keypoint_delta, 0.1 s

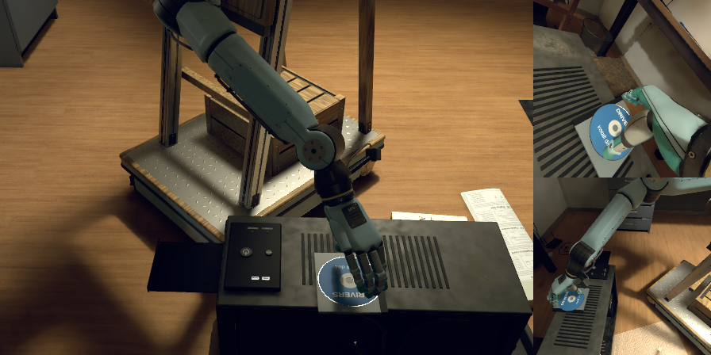R 177 809 695, 3 100 -5, 52 -6 -85, 96, tips 15 -12 123, 21 106 124, 4 106 125, -13 107 122, -28 104 102. Camera 1367, 0 65 76, 100 -1 0

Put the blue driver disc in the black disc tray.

R503503500
